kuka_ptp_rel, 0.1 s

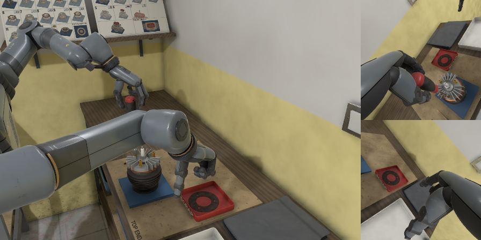R joints 108 114 -107 129 94 -46 16, 517 -339 283, 0 1 -100, 94 35 0, 71, tips 17 -13 122, 29 105 124, 6 43 74, -13 40 66. L joints 108 80 -85 135 87 -58 55, 489 56 350, -2 1 -100, -87 50 2, 40, tips 17 -19 123, 26 -75 124, 6 -75 124, -13 -41 65. Torso joints 720. Base. Camera 223 -862 738, 40 81 -43, 89 -45 -2

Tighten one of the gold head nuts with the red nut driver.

R: PTP_REL {A1 0.00, A2 -0.09, A3 -0.01, A4 -0.15, A5 0.11, A6 0.01, A7 -0.09}
L: PTP_REL {A1 2.24, A2 -4.04, A3 -1.10, A4 -0.73, A5 -0.91, A6 -7.91, A7 13.98}
L: GRIP(40.3)
